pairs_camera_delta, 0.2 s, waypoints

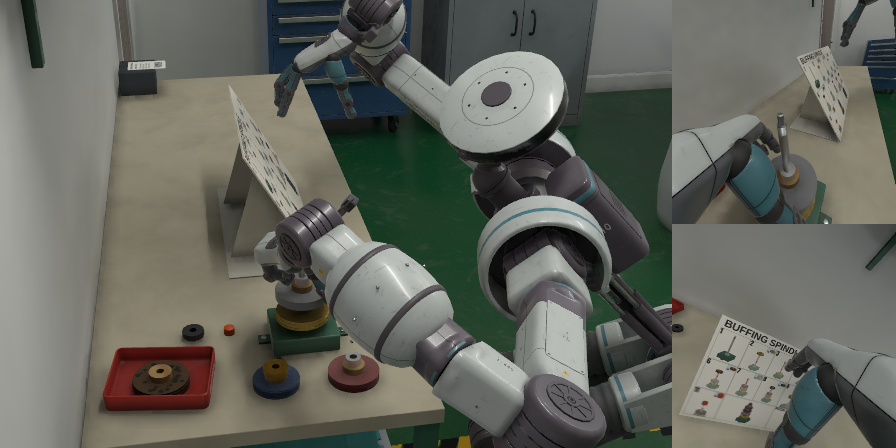R -40 -238 1875, 0 88 47, -100 -5 8, 119, tips 21 -14 152, 30 130 154, 6 130 154. L -66 107 1591, 25 63 73, 81 28 -51, 72, tips 21 5 153, 21 -121 154, 9 -54 90. Camera 961, 0 -88 -47

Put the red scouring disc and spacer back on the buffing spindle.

R: position x=+0 y=+0 z=+0 thumb thumb_x=+0 thumb_y=+0 thumb_z=+0 index index_x=+0 index_y=+0 index_z=+0 middle middle_x=+0 middle_y=+0 middle_z=+0 | L: position x=+3 y=-4 z=-36 rotation rx=+0.0 ry=+0.0 rz=+0.0 grip=-2 thumb thumb_x=+0 thumb_y=-3 thumb_z=+0 index index_x=+0 index_y=+5 index_z=+1 middle middle_x=+0 middle_y=+0 middle_z=+3
